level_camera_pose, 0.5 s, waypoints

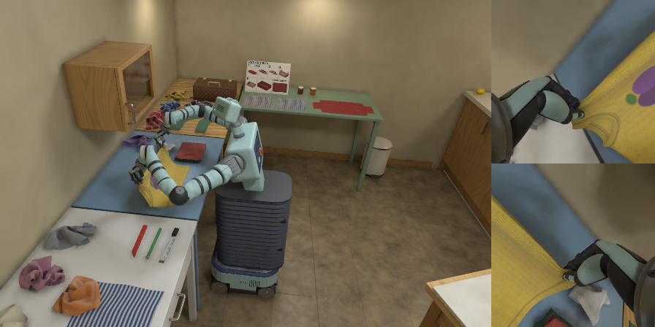R -467 1081 1861, 16 99 -1, -98 16 11, 0, tips 12 31 104, 18 40 105, 3 39 105. L -505 1080 1484, 16 99 -1, 98 -16 -10, 0, tips 12 -28 105, 18 -40 105, 3 -41 106. Base. Camera 1227, 3 54 84, 100 -5 0
R383770715516599499402516511000t500500500i500500500m500500500 L374770621516599499598484490000t500500500i500500500m500500500 B500500500

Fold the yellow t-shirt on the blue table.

R374778716518598498402518510000t506537478i496476485m502487491 L365778622518598498598482490001t506460477i496525484m501515491
